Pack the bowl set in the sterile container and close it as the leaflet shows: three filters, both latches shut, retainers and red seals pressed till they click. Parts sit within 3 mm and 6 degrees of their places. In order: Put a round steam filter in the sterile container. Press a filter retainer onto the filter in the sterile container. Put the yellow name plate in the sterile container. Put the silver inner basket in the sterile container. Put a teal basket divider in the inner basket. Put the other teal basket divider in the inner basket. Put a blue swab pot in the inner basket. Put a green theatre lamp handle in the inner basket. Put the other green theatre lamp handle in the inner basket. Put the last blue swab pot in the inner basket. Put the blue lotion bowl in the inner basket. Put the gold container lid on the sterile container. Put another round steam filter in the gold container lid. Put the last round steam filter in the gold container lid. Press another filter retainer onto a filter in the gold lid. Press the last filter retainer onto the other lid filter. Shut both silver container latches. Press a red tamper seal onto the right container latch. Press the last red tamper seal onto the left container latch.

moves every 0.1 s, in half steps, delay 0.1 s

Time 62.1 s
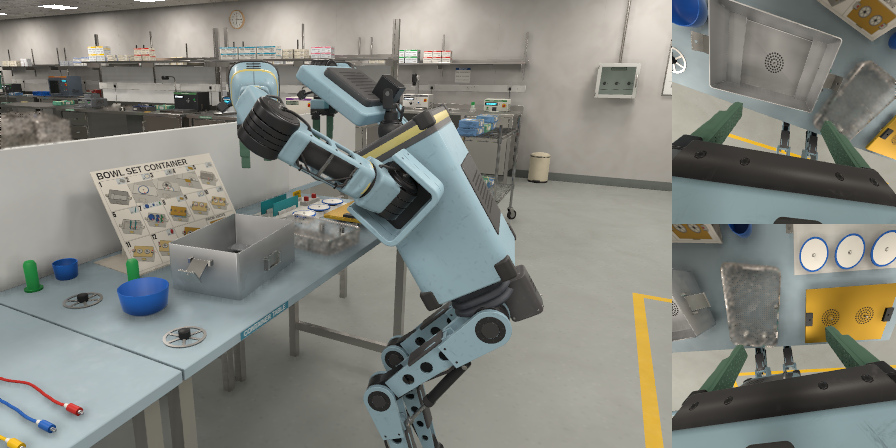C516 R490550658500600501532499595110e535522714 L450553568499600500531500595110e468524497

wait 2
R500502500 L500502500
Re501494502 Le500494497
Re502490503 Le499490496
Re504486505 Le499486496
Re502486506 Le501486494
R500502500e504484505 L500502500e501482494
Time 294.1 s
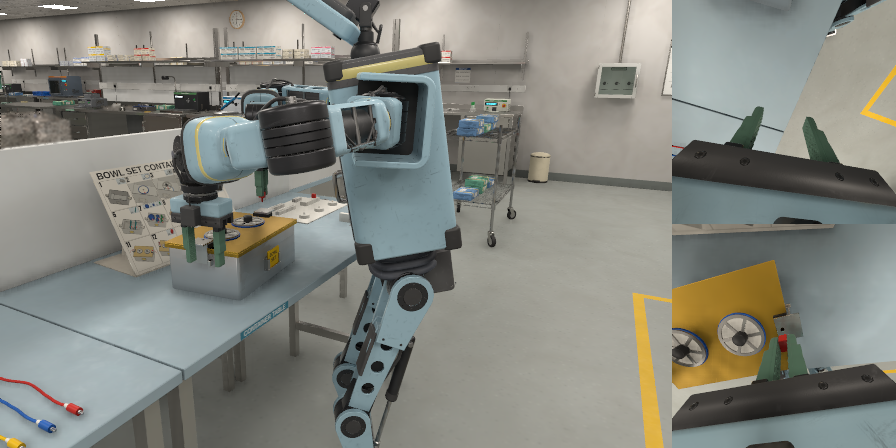C516 R448581594500600499536501593011e449515670 L437588478500600500593500464056e489520423

hold
R500500500
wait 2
R500518500502498499500
R500536500e495512494
R500536500
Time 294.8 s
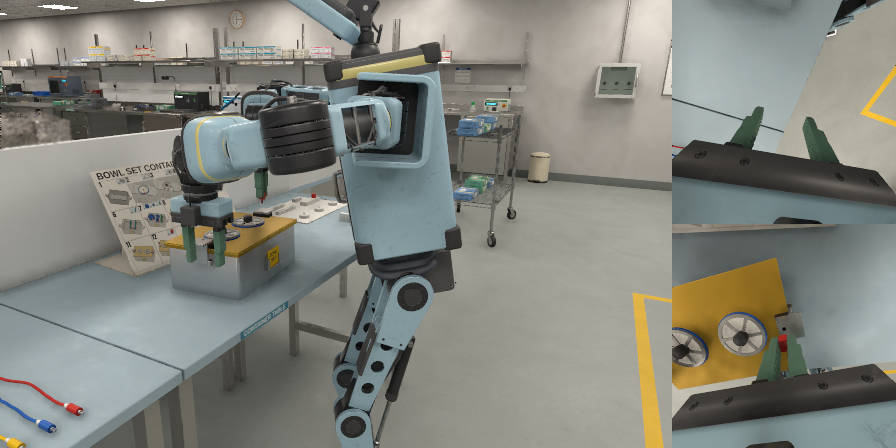C516 R448583593500600499536501593011e449516670 L437588479500600500593501464056e489520423

R500526500
R501522502
R501520502
R500512500
R500504500501500502500
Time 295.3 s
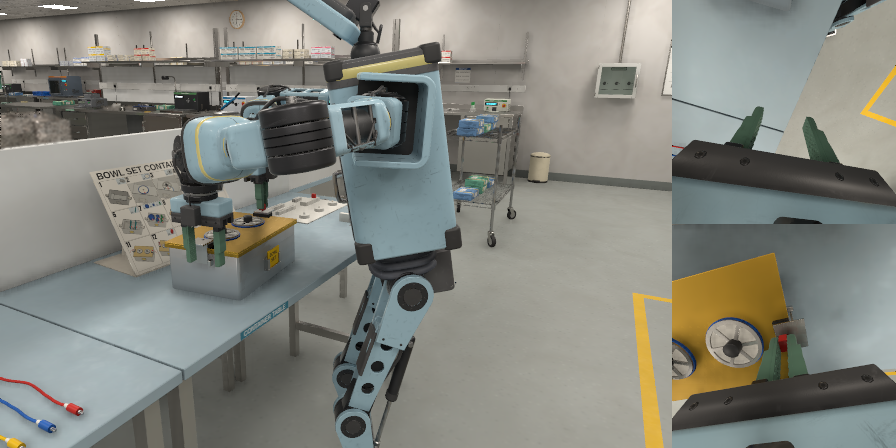C516 R448590593500600499535500594011e448520669 L437588479500600500593500464056e489520423

hold
hold
R500510500
R500516500
R500522500
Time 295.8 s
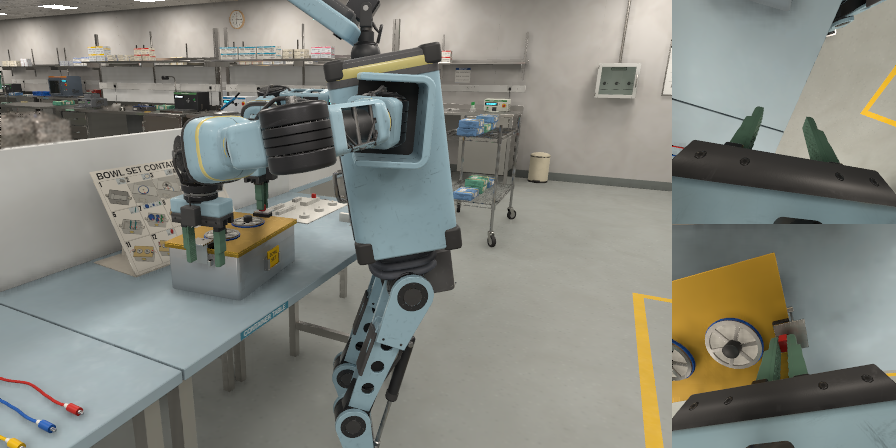C516 R448591593499600500535500594011e448520669 L437588479500600500593501464056e489520423

R500528500
R501528502
hold
hold
hold
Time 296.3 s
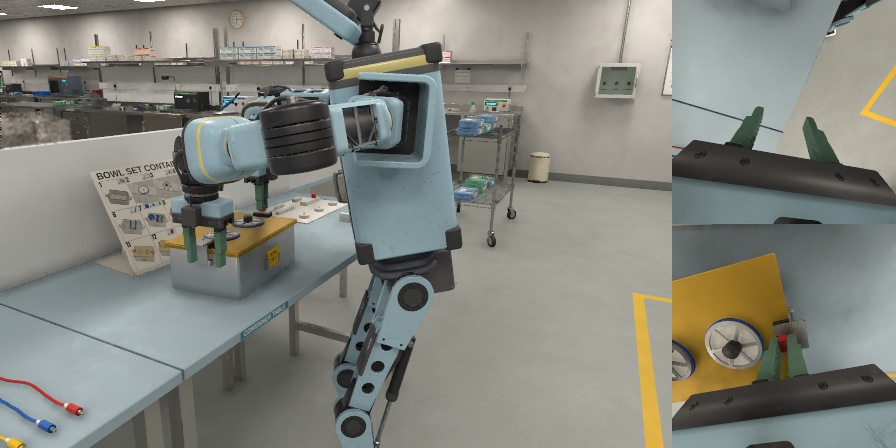C516 R448591593499600500535500594011e448520669 L437588478500600500593500464056e489520423

R501520502
R501512502
R501504502
R500496500
hold
hold
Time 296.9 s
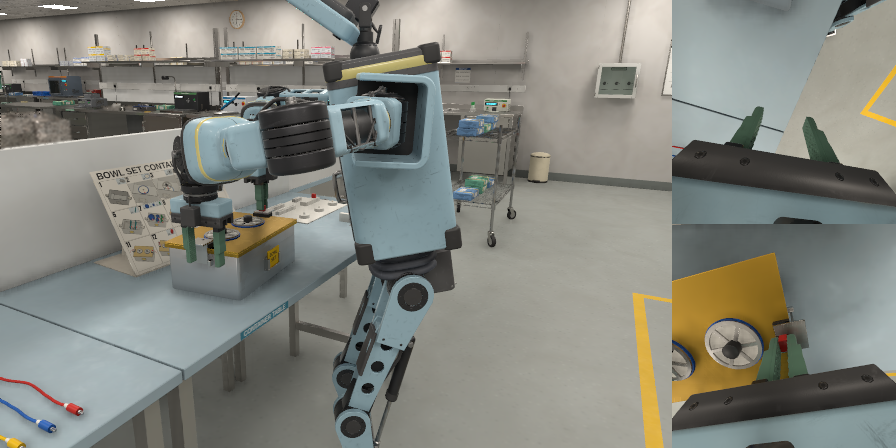C516 R448591593500600500535500594011e448520669 L437588478500600500593500464056e489520423

R500496500
hold
R501496502500500500523
hold
hold
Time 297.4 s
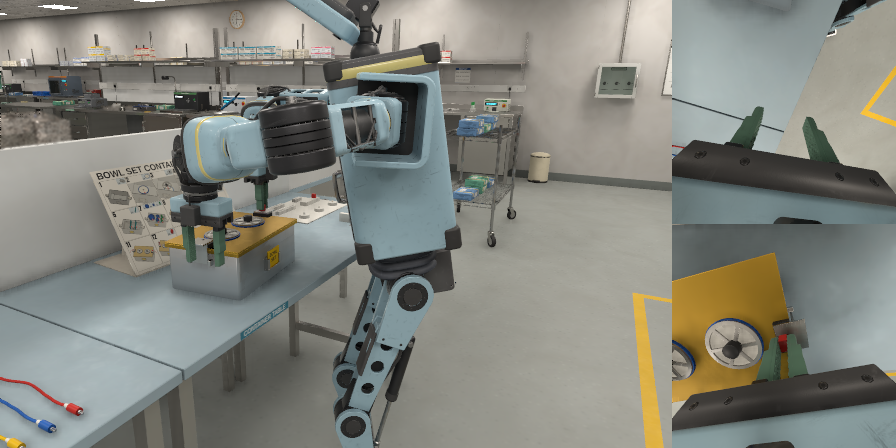C516 R448590593500600500535501594018e448520669 L437588478499600500593501464056e489520423

hold
hold
hold
R500480500
R499458506
R496452536500502500500
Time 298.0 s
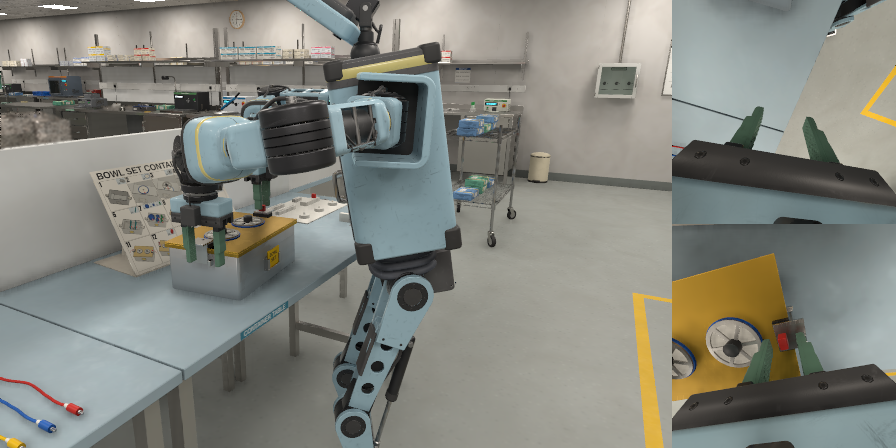C516 R448588593500600500535500594034e448519669 L437588479500600500593500464056e489520423

R493464572e553476568
R491476596500502500500e574484584
R490486604500502500504e585496586
R491494609e593506580
R491498606502502499500e594508571
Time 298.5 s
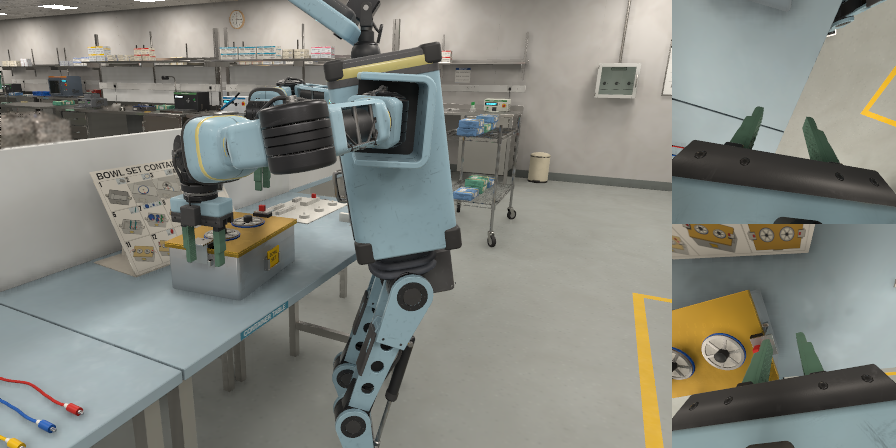C516 R446579612499600499537501593038e464514687 L437588479499600500593501464056e489520423

R493500607
R495504608502502499500
R497504609
R498506608500502500500
R503508607
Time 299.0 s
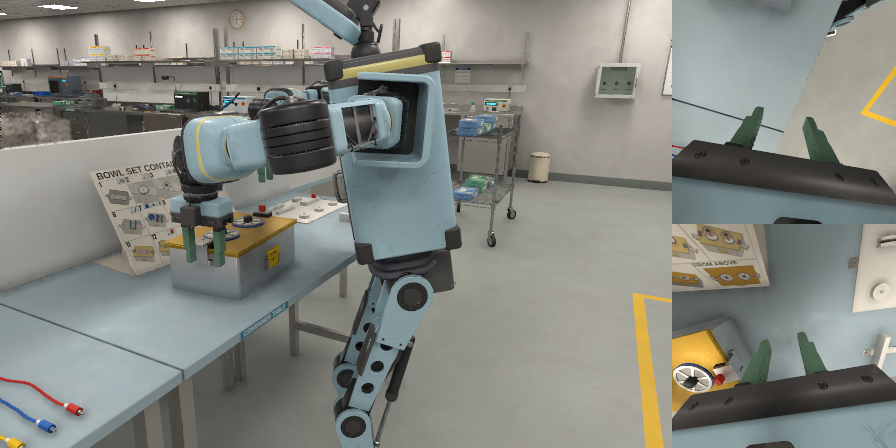C516 R444580644499600499538501592038e495519705 L437588479500600500593501464056e489520423

R505508608503502500500
R507508606503502500500
R510510607
R513512607500502500500
R516512604e562514505
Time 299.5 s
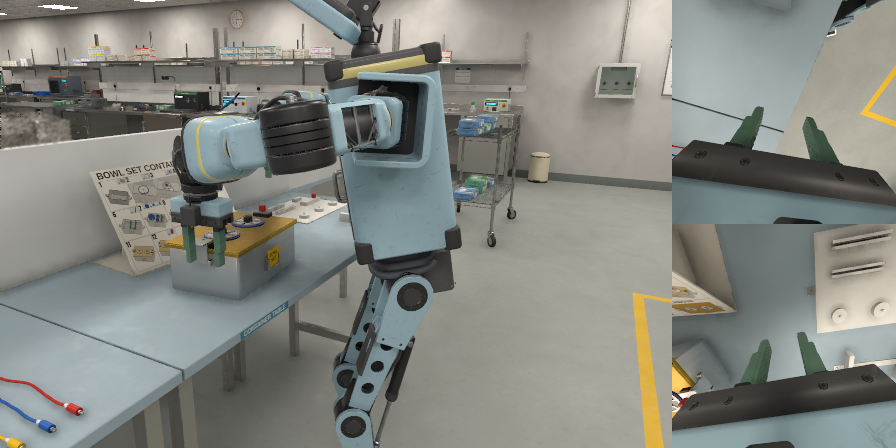C516 R445582670499600500540501592038e513521708 L437588478500600500593501464056e489520423

R519512605
R523514604503502500500
R526514604
R529518602502502499500e540508496
R530518601500502500500e535510496
